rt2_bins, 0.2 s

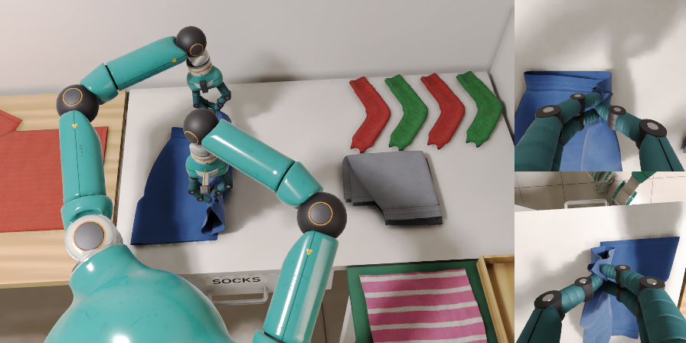R 376 153 170, 1 -1 -100, -69 73 -1, 0, tips 0 -5 142, 12 7 145, -12 8 146. L 608 364 116, 12 -12 -99, 67 -72 17, 0, tips 0 4 142, 12 -7 144, -12 -8 145. Base. Camera -172 -493 1377, 44 40 -80, 65 -76 -2

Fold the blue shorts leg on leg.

0 120 137 125 128 128 128 254 128 128 128 128 128 128 128 128 128 122 134 126 126 125 128 255 128 128 128 128 128 128 128 128 128 128 128 128
